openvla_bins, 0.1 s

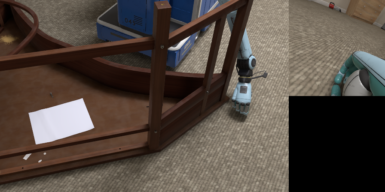R 528 85 1702, 18 76 62, -35 64 -68, 0, tips 21 39 128, 22 63 131, 7 52 84, -11 49 74, -25 47 67. Camera 1287, 2 -69 -72

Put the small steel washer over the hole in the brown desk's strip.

134 117 129 131 124 129 0 128 128 128 128 128 128 128 128 128 128 128 128 128 128 128
